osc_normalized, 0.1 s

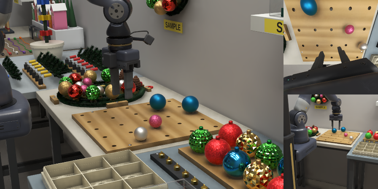R 402 -174 91, 0 1 -100, 27 -96 -1, 47. Base. Camera -32 -1342 423, 37 89 -26, 92 -40 -4

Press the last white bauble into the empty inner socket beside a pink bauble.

[-0.009, -0.141, -0.001, -0.004, -0.002, 0.056, 0.15, 0.000, 0.000, 0.000]
